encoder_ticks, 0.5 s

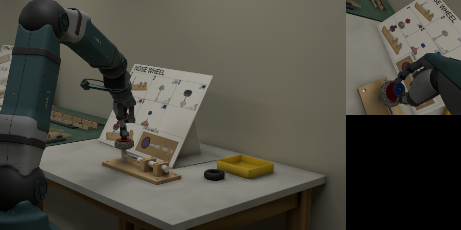R joints -34 14 101 28 0, 521 331 957, 0 0 -100, 83 56 0, 5, tips 4 32 124, 26 58 125, 7 45 70. Torso joints 477. Base. Camera -364 -1057 1314, 60 78 -18, 80 -61 2
1660,2204,3201,2366,2051,5,4,32,124,26,58,125,7,45,70,477,0,0,2048

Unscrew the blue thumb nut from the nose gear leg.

1659,2204,3201,2365,2051,10,2,28,125,27,64,125,7,45,69,476,0,0,2048
